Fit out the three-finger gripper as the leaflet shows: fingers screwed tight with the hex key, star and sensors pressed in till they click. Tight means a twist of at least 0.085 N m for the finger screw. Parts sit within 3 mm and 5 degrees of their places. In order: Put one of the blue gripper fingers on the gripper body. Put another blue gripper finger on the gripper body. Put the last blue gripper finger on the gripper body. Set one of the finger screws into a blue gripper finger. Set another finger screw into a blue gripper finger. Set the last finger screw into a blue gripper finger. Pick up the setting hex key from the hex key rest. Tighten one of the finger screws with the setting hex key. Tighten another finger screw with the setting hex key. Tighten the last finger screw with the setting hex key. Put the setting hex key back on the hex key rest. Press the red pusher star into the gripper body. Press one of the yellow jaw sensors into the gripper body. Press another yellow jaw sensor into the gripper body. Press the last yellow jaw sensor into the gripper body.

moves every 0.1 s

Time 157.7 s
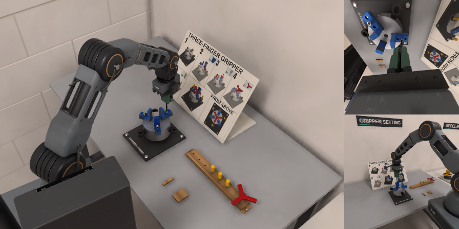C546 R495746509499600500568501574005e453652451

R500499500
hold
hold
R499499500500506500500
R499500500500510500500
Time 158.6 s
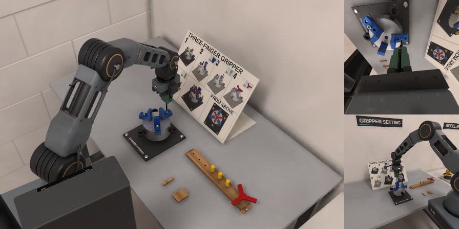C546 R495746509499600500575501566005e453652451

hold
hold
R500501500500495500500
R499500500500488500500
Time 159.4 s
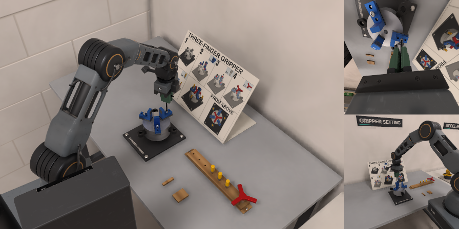C546 R495745509499600500541501591005e453652451

R500499501500467500500
R500499501500468500500
R499499500500474500500
R499499500501482500500
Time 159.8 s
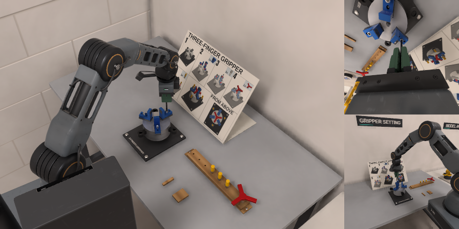C546 R495745509500600499496501600005e453652451

R500499500501491500500
R500499500500497501500
hold
hold
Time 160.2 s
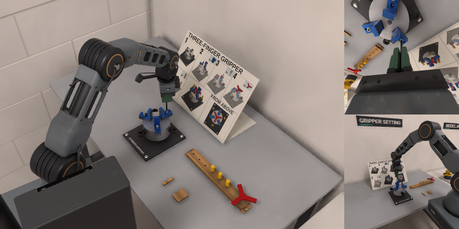C546 R495745509499600499487501599005e453652451

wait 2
R499500500
R499502500
R499504500
R500504500500500500500
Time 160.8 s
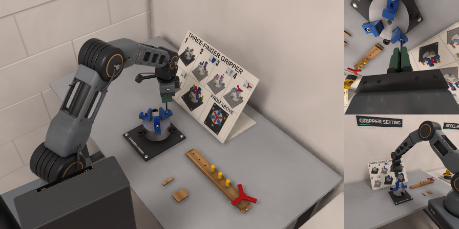C546 R495746509500600500488500599005e453652451

R500500500
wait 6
R500499500
hold
R499499500500501500500
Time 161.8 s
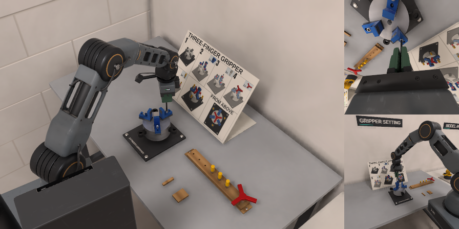C546 R495745509499600499488500599005e453652451

R499499500500509500500
R500499500500515500500
R500500500500511501500
hold
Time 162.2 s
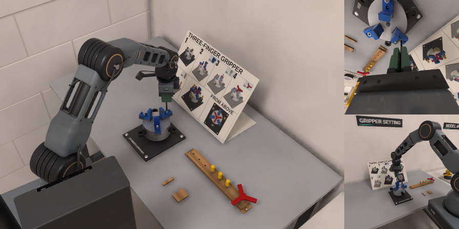C546 R495745509500600499502501600005e453652451

R500502500500501500500
R499503500
hold
hold
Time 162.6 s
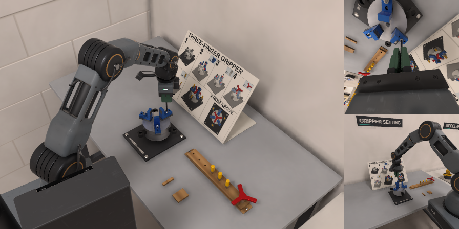C546 R495746509500600499503501600005e453652451

R500501500
R500499500
hold
R500499500500497500500
R499499500500482500500
R499500501500470500500
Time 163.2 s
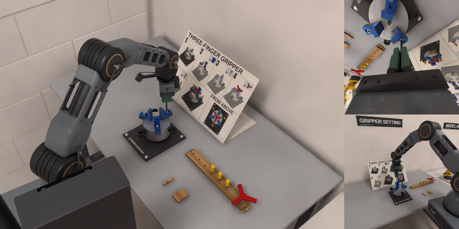C546 R495745509500600499486501599005e453652451

R500500501500477500500
R500501500
R500502500
R500502500
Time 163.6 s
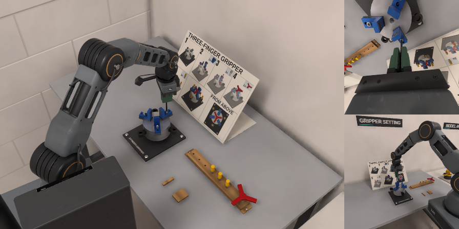C546 R495746509500600499472501596005e453652451

R500502500
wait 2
R500501500
R500499500
hold
R500499500500502500500
R500500500500513500500
R500500500500525500500
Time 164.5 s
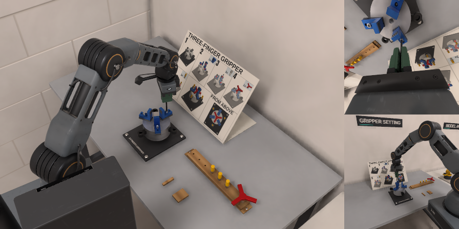C546 R495745509500600499476501597005e453652451

R500500500500530500500
R500500500500529500500
R500500500500518500500
hold
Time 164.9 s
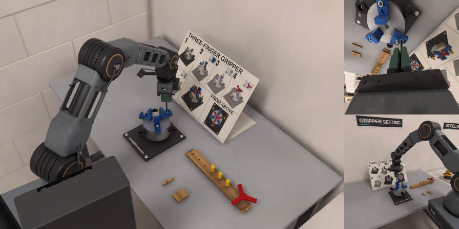C546 R495745509500600499518501598005e453652451

R500502500
R500503500
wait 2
R499501500
R499499500
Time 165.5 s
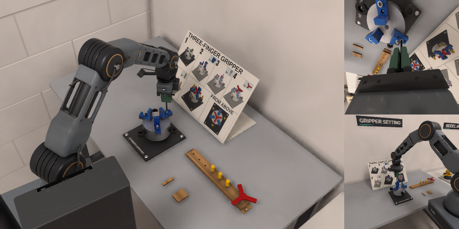C546 R495746509500600499519501598005e453652451

hold
R500499500500502500500
R500500500500512500500
R500500500500522501500
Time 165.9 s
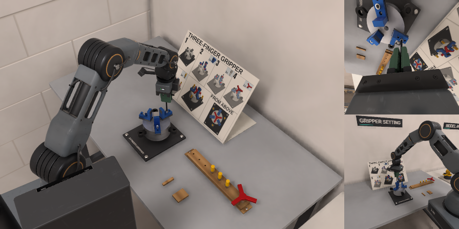C546 R495745509500600499531501595005e453652451

R500500500500527501500
R499500500500526500500
R499500500500516500500
hold
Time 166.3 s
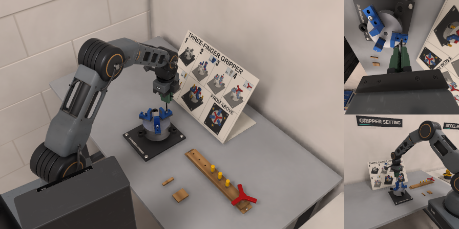C546 R495745509500600499557501582005e453652451

R500502500
R500503500
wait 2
R499501500
R499499500
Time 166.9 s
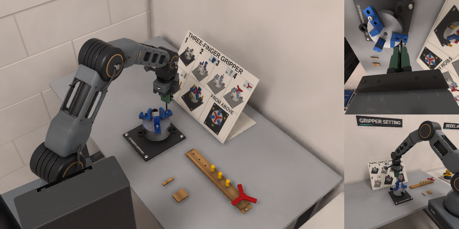C546 R495746509500600499557501582005e453652451

hold
R500499500501498500500
R500499500501486500500
R500499501500475500500
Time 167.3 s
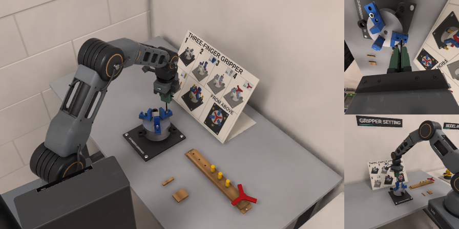C546 R495745509500600500545500589005e453652450

R500500501500481500500
R500501500500493500500
R500502500
R500503500
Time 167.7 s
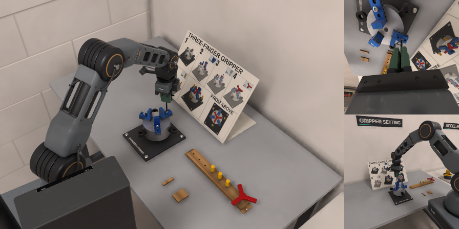C546 R495745509500600499534501594005e453652451

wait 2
R499501500
R500499500
hold
R500499500500501501500
R500500500500506500500
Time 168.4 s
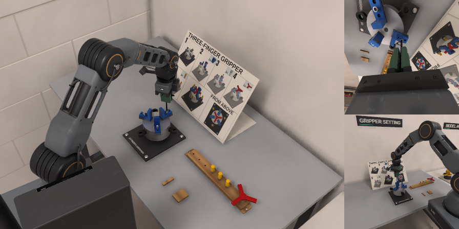C546 R495745509499600499535501594005e453652451

R499500500500510500500
R499500500500507500500
hold
R500501500
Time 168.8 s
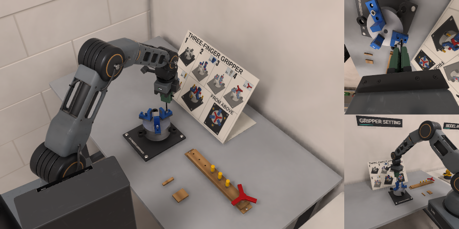C546 R495746509500600499543501590005e453652451

R500503500
hold
hold
R500501500500495500500
R500500500500489500500
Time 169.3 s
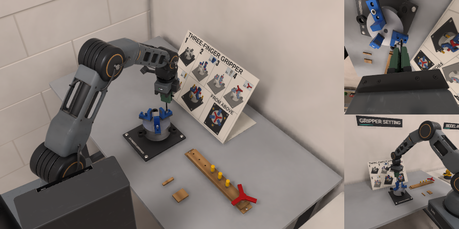C546 R495746509500600499541501591005e453652451

R500499500500480500500
R500499500500472500500
R500499501500467500500
R500499501500466500500
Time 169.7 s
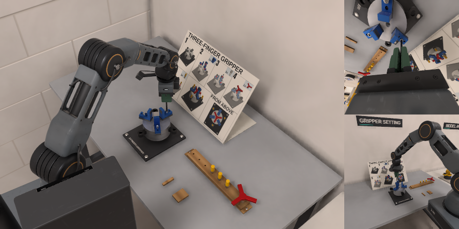C546 R495745509500600499497501600005e453652451

R500499500501466500500
R500500500501468500500
R500500500500475500500
R500500500500482500500
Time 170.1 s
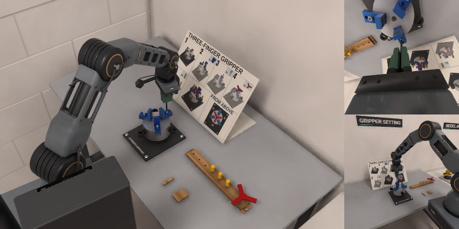C546 R495745509499600500456500590005e453652451

R500500500500490500500
hold
hold
hold
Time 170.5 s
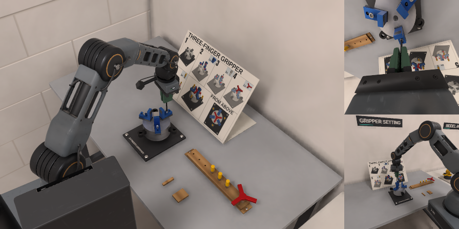C546 R495745509499600500451500587005e453652451

R500501500
R499502500
R499503500
R499505500
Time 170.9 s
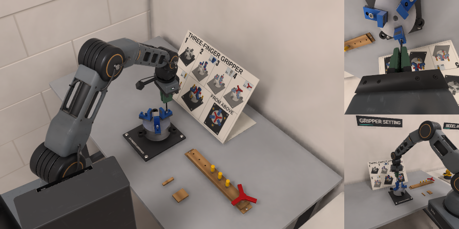C546 R495746509500600500451500587005e453652451

hold
R500500500
hold
hold
hold
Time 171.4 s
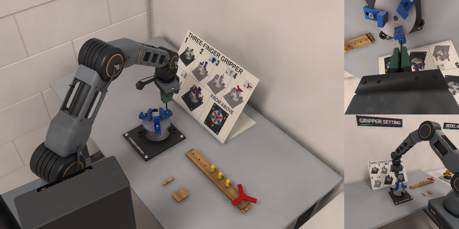C546 R495745509499600500451500587005e453652451

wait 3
R500499500
hold
R500499500500501500500
R500500500500509500500
R500500500500515500500
R500500500500511500500
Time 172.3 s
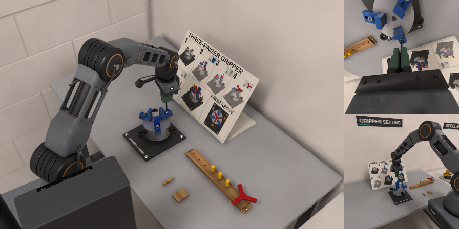C546 R495745509499600500459500591005e453652451

R500501500
R500502500
R500502500
R500502500
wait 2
R500501500
R500499500
hold
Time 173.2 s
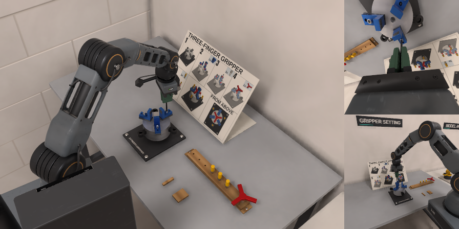C546 R495745509499600500465500593005e453652451

R500499500500497500500
R500500500500483500500
R500500500500470500500
R499500500500478500500
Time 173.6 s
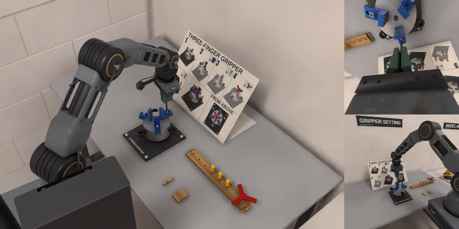C546 R495745509499600500449500586005e453652451

R499500500500492500500
R500502500
R500503500
hold
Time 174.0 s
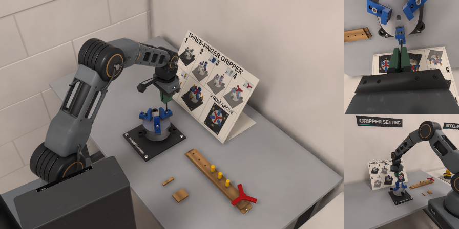C546 R495746509499600499438500578005e453652451

hold
R500501500
R500499500
hold
R500499500500502500500
R500500500500513500500
R500500500500525500500
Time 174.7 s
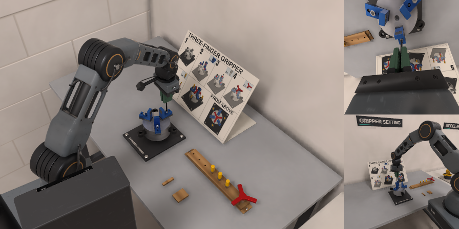C546 R495745509499600500449500586005e453652451

R500500500500530500500
R500500500500529500500
R500500500500518500500
hold
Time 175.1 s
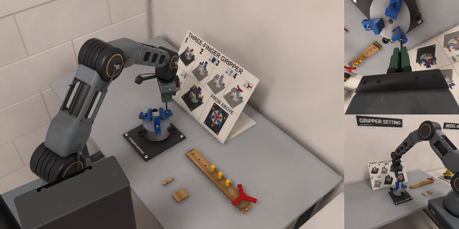C546 R495745509499600500480500598005e453652451

R500502500
R500503500500500500500
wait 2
R500501500
R500499500
hold
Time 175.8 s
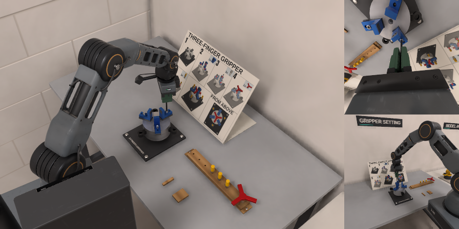C546 R495745509499600500480500598005e453652451

R500499500500502500500
R500500500500511500500
R500500500500522500500
R499500500500527500500
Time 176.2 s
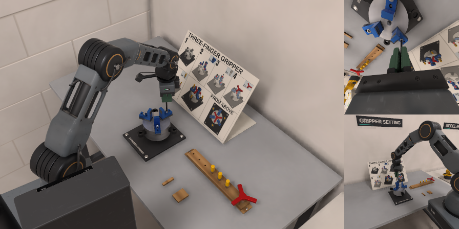C546 R495745509499600500497500600005e453652451

R499500500500526500500
R500500500500515500500
R500500500500505501500
R500502500
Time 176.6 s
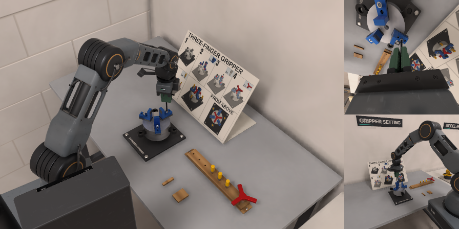C546 R495745509500600500521501598005e453652451

R499503500
hold
hold
R500501500
R500499500
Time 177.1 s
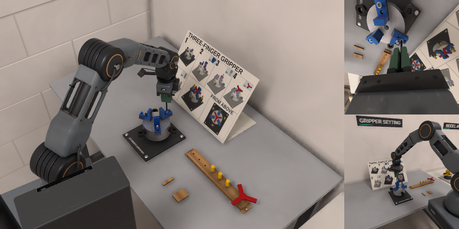C546 R495746509499600500521501598005e453652451

hold
R499499500500498500500
R499499500500486500500
R499499500500475500500
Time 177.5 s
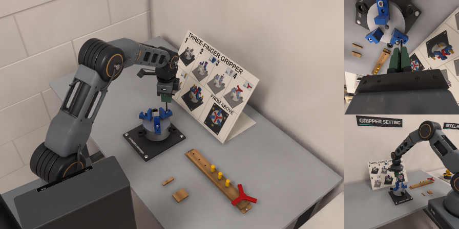C546 R495745509499600499513501599005e453652451

R500500500500481500500
hold
R500502500
R500503500
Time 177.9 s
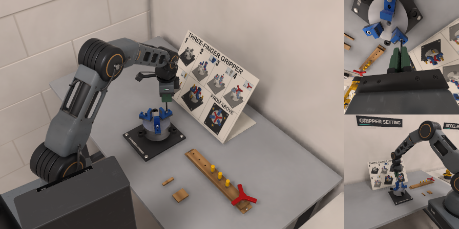C546 R495745509500600499496501600005e453652451

hold
hold
R499501500
R499499500
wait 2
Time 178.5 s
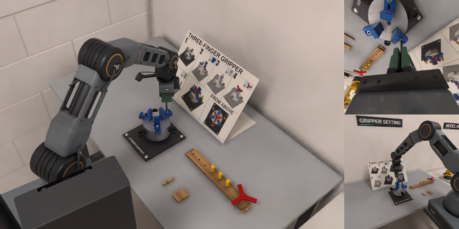C546 R495745509500600499496501600005e453652451

R500499500500505501500
R500500500500510501500
R500500500500508500500
hold
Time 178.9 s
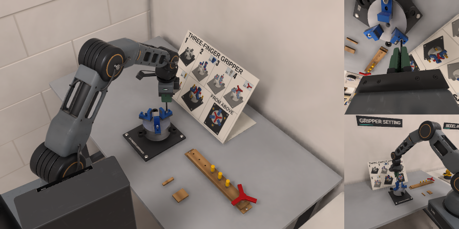C546 R495745509499600499506501600005e453652451

R500501500
R500503500
hold
hold
R500502500500523500500
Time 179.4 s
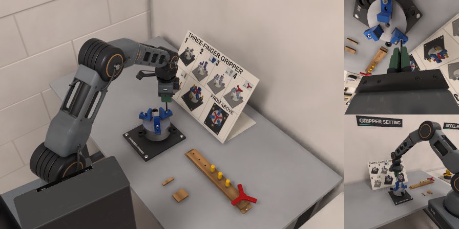C546 R495746509500600499510501599005e453652451

R500502500500547500500
R500502500500555500500
R500502500500556500500
R500502500500556500500
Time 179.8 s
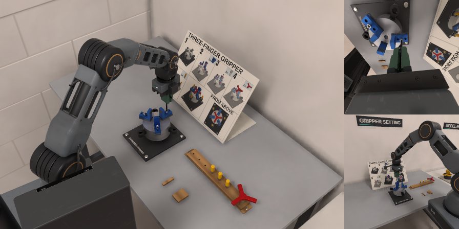C546 R495746509500600499580501561005e453652451

R500502500500556501500
R500502500500556501500
R500502501500556500500
R499502501500556500500
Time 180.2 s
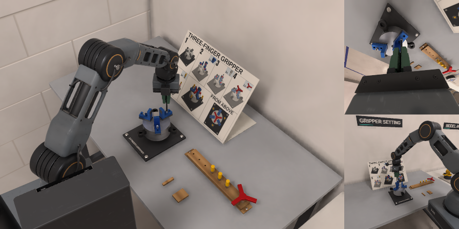C546 R495746509499600499598500482005e453652451

R500502501500557500500
R500502500500556500500
R500502500500556500500
R500502500500557500500
